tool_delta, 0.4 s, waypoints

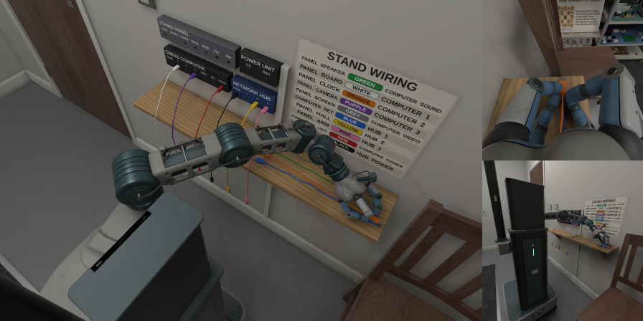R 401 891 471, 63 62 -48, -77 56 -30, 14, tips 0 -14 157, 21 0 125, 0 19 158, -19 0 158. Base. Camera 1693, 0 80 61, 100 0 0

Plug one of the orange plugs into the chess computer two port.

R498502502i500500500m500500500r500500500 B500500500
